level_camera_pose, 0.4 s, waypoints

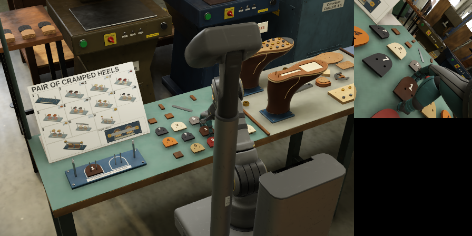R 104 1116 1459, 0 100 -1, -39 1 92, 63, tips 13 2 104, 18 77 105, 3 78 105. Base. Camera 1133, -1 59 81, 100 2 0
R526779615500600499461501592063t500500500i500500500m500500500 B500500500

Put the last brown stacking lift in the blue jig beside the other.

R526779615500600500462500592040t500515499i500488500m500493500
